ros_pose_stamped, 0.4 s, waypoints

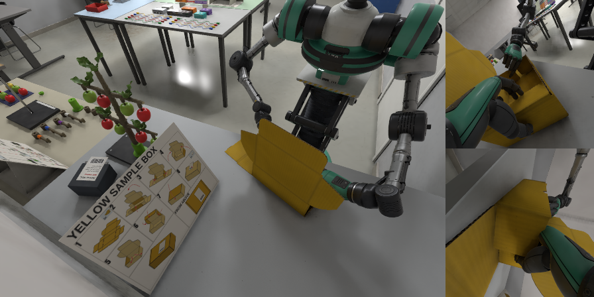R 528 -56 830, 87 0 -50, 5 100 7, 0, tips 14 45 123, 16 56 126, 7 45 63, -10 43 56, -22 42 51. L 530 167 843, -8 -31 -95, 16 93 -32, 60, tips 15 -7 124, 24 -83 126, 6 -82 126, -10 -40 66, -22 -39 59. Base. Camera 1005 167 1497, -49 -44 -75, -61 79 -6
right_pose: {position: {x: 0.5280, y: -0.0561, z: 0.8298}, orientation: {x: 0.038, y: 0.864, z: 0.020, w: 0.502}}
right_gripper: {position: 0.0000}
right_thumb: {thumb_x: 0.0138, thumb_y: 0.0454, thumb_z: 0.1225}
right_index: {index_x: 0.0161, index_y: 0.0560, index_z: 0.1256}
right_middle: {middle_x: 0.0066, middle_y: 0.0449, middle_z: 0.0631}
right_ring: {ring_x: -0.0099, ring_y: 0.0430, ring_z: 0.0559}
right_little: {little_x: -0.0217, little_y: 0.0416, little_z: 0.0512}
left_pose: {position: {x: 0.5303, y: 0.1674, z: 0.8426}, orientation: {x: -0.087, y: -0.983, z: 0.159, w: 0.027}}
left_gripper: {position: 0.0602}
left_thumb: {thumb_x: 0.0150, thumb_y: -0.0071, thumb_z: 0.1244}
left_index: {index_x: 0.0241, index_y: -0.0825, index_z: 0.1258}
left_middle: {middle_x: 0.0063, middle_y: -0.0820, middle_z: 0.1258}
left_ring: {ring_x: -0.0097, ring_y: -0.0400, ring_z: 0.0659}
left_little: {little_x: -0.0217, little_y: -0.0393, little_z: 0.0595}
base: {forward: 0.0000, left: 0.0000, turn_left: 0.000}

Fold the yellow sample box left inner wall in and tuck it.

right_pose: {position: {x: 0.5281, y: -0.0575, z: 0.8201}, orientation: {x: 0.034, y: 0.857, z: 0.014, w: 0.513}}
right_thumb: {thumb_x: 0.0209, thumb_y: 0.0814, thumb_z: 0.0996}
right_index: {index_x: 0.0250, index_y: 0.0150, index_z: 0.0986}
right_middle: {middle_x: 0.0066, middle_y: 0.0448, middle_z: 0.0629}
right_ring: {ring_x: -0.0100, ring_y: 0.0433, ring_z: 0.0557}
right_little: {little_x: -0.0211, little_y: 0.0407, little_z: 0.0519}
left_pose: {position: {x: 0.5307, y: 0.1660, z: 0.8396}, orientation: {x: -0.087, y: -0.980, z: 0.174, w: 0.029}}
left_gripper: {position: 0.0404}
left_thumb: {thumb_x: 0.0151, thumb_y: -0.0218, thumb_z: 0.1234}
left_index: {index_x: 0.0229, index_y: -0.0760, index_z: 0.1246}
left_middle: {middle_x: 0.0064, middle_y: -0.0752, middle_z: 0.1237}
left_ring: {ring_x: -0.0097, ring_y: -0.0399, ring_z: 0.0630}
left_little: {little_x: -0.0207, little_y: -0.0393, little_z: 0.0565}
base: {forward: 0.0001, left: 0.0000, turn_left: 0.000}
